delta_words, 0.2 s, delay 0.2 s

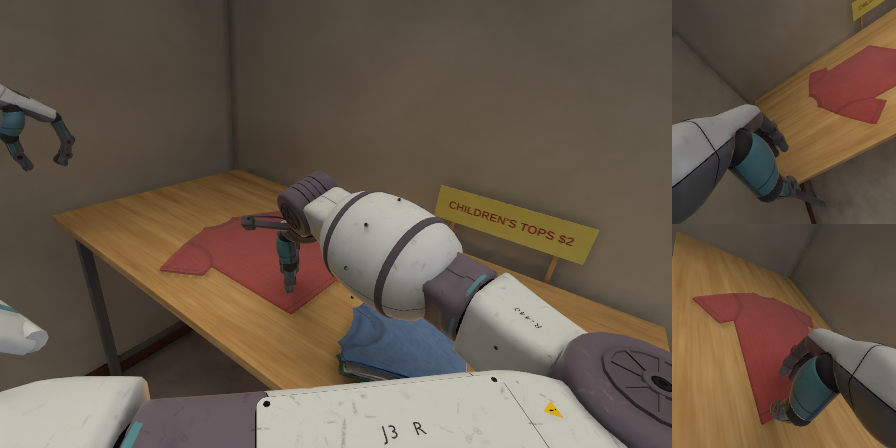R -61 449 643, -1 100 1, -16 -1 99, 45, tips 21 25 153, 30 91 155, 6 91 154. L -641 291 795, 0 100 -1, -55 -1 -83, 45, tips 21 -25 153, 30 -90 154, 6 -90 154. Base. Camera 1321, 4 44 90, 100 -9 0

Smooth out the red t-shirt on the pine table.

R right 3 down 2 tipaway 0 close 1t500500500i500500500m500500500 L right 2 tipaway 0 close 1t500500500i500501500m500500500 B500500500
